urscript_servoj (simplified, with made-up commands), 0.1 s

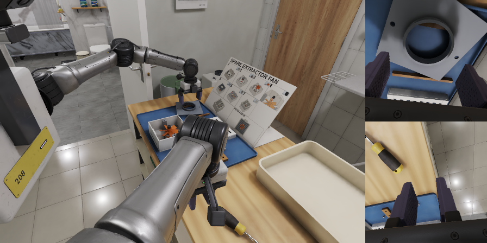R joints 115 36 -110 102 -71 81 -44, 520 -161 199, 0 0 -100, -97 -26 0, 29. L joints 104 56 -120 68 105 -75 118, 589 513 81, 1 0 -100, 94 34 0, 94. Torso joints 380. Base. Camera 456 -429 598, 8 82 -57, 100 -10 1
right: servoj([2.0012, 0.6232, -1.9278, 1.7728, -1.2435, 1.4112, -0.7713])
right: rq_move(175)
left: servoj([1.8068, 0.9744, -2.0985, 1.1855, 1.8275, -1.3128, 2.0627])
left: rq_move(0)
set_torso([0.380])
set_base([0.000, 0.000, 0.0000])

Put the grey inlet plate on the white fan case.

right: servoj([2.0013, 0.6241, -1.9279, 1.7743, -1.2435, 1.4112, -0.7707])
left: servoj([1.7664, 0.9811, -2.0937, 1.1676, 1.8229, -1.2816, 2.0402])
